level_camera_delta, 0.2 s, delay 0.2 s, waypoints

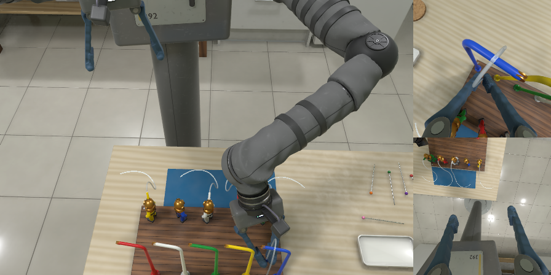R -166 465 558, 0 100 0, -97 0 -22, 124. L 126 774 258, 21 88 -42, -95 9 -28, 3. Camera 1646, 0 80 61, 100 0 0

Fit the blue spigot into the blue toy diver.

R500500500 L481428555490470511497
